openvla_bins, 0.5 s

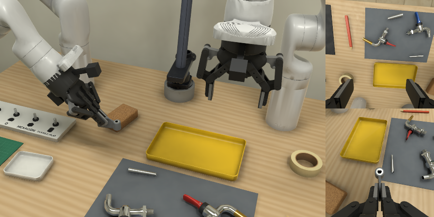R -154 19 872, 63 69 36, -16 56 -81, 4. L 135 -22 665, -1 82 57, -96 -16 21, 85. Camera 647, 1 -82 -57

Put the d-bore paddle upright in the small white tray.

37 137 113 128 136 133 0 128 128 128 128 128 128 255
